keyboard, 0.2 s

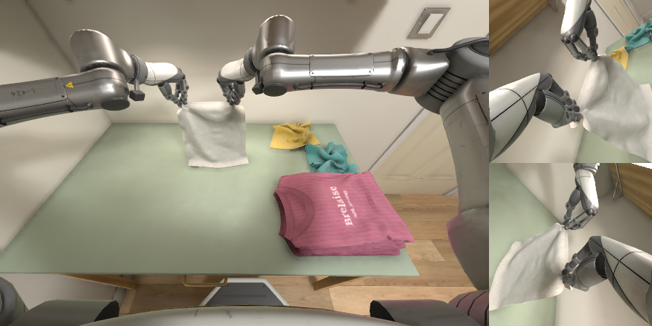R -37 289 527, 1 93 37, -93 -13 35, 0, tips 17 41 135, 25 54 136, 3 53 135, -11 51 131. L -209 289 528, 0 93 37, -71 27 -65, 0, tips 17 -40 135, 27 -55 136, 9 -55 137, -11 -52 132. Base. Head 0 49. Camera 1326, 0 76 66, 100 0 0

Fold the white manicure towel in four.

R> d2 r8 w5 i1 L> d2 r8 w5 i1
